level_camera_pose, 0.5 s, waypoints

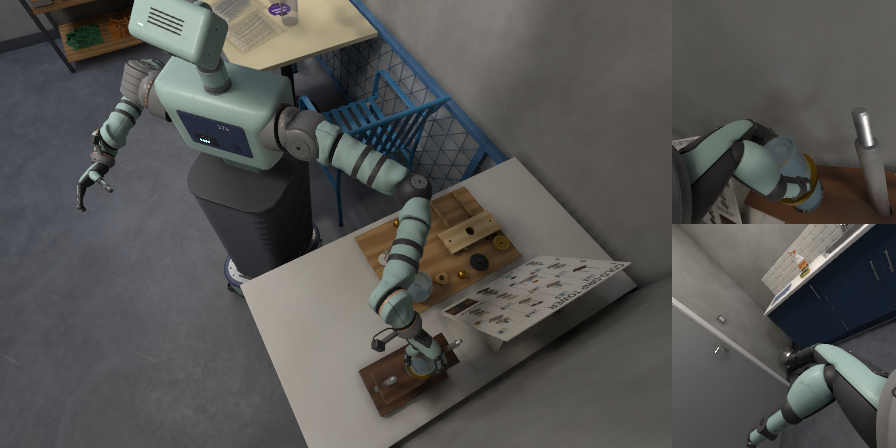R -681 918 573, 48 10 -87, -85 28 -44, 81, tips 13 -10 103, 18 89 104, 3 90 105. L 220 882 112, 2 94 -34, -93 14 35, 41, tips 17 -12 105, 17 -65 105, 4 -66 105. Base. Camera 1115, 2 88 48, 100 -3 0
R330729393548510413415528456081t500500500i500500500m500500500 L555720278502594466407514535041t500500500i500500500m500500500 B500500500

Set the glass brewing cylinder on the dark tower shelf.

L555723278502594466407514535027t501469491i500519496m500511497
